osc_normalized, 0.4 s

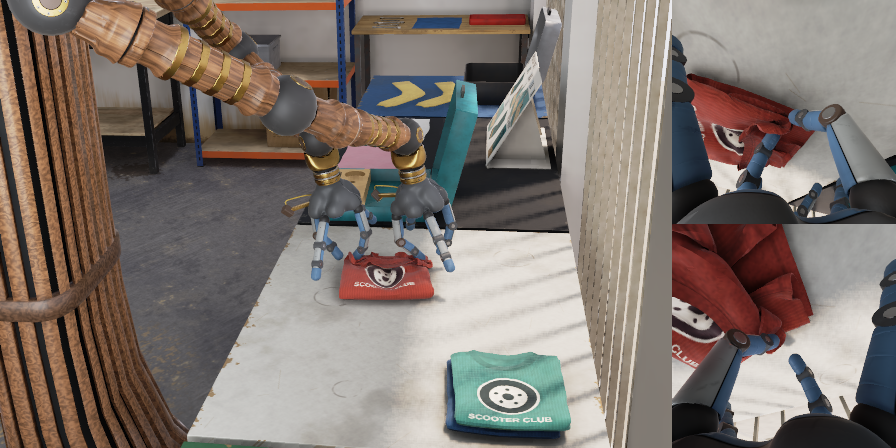R 659 298 46, 21 0 -98, 92 35 19, 27, tips 0 -23 179, 146 0 158, 0 23 178, -146 0 157. L 469 284 45, 21 -1 -98, -92 34 -20, 27, tips 0 23 179, 146 0 157, 0 -23 179, -146 0 157. Base. Camera 716 -1584 911, -13 91 -39, 99 13 -3

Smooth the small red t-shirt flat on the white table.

[0.002, -0.001, 0.041, 0.000, 0.000, 0.000, 0.73, 0.000, 0.007, -0.011, 0.000, 0.000, 0.000, 0.000, 0.000, 0.000, 0.000, 0.000, 0.000, -0.003, 0.002, 0.038, 0.000, 0.000, 0.000, 0.73, 0.000, 0.000, 0.000, 0.000, 0.000, 0.000, 0.000, 0.000, 0.000, 0.000, 0.000, 0.000, 0.000, 0.000, 0.000]
